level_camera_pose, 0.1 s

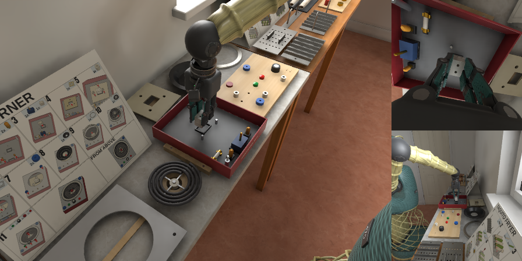R 23 583 598, 0 100 0, -83 0 57, 26. Camera 664, 1 74 67, 100 -1 0
R506646400500600500417500557026

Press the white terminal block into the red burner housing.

R507649401500600500418500557017
